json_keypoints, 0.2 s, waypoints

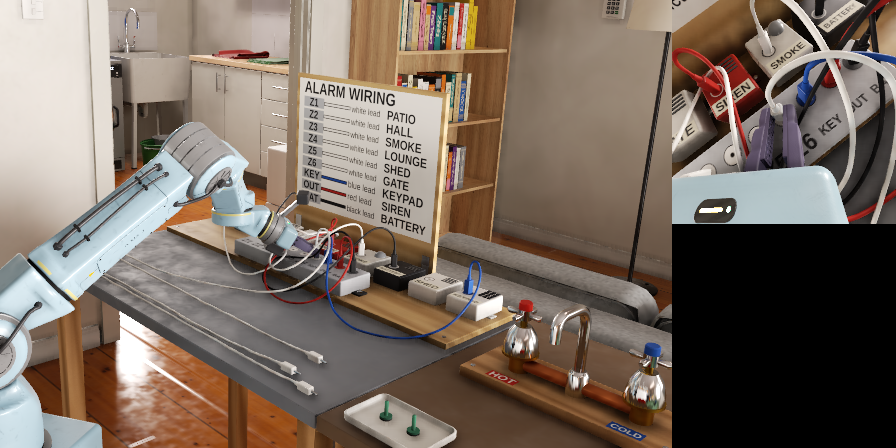R 704 -284 843, 43 -75 -50, -87 -50 0, 11. Base. Camera -759 -726 1344, 93 25 -28, 27 -96 4
{"arm": {"points": [652.6, -193.6, 903.8, 717.3, -276.1, 843.4, 690.5, -291.4, 843.5]}, "base": [0.0, 0.0, 0.000]}

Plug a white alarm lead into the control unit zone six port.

{"arm": {"points": [652.3, -193.3, 906.0, 723.8, -272.4, 846.3, 684.0, -295.1, 846.4]}}
